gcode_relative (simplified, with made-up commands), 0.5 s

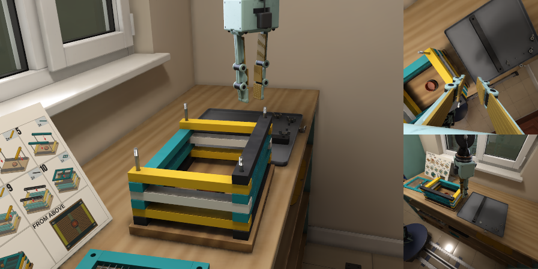R 713 -328 208, -1 1 -100, -16 -99 -1, 38. Base. Camera 31 433 492, 71 -60 -37, -66 -75 -5

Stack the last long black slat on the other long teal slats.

G91 G1 X56.0 Y-56.3 Z-63.2 A0.1 B0.1 C19.6 S38.1
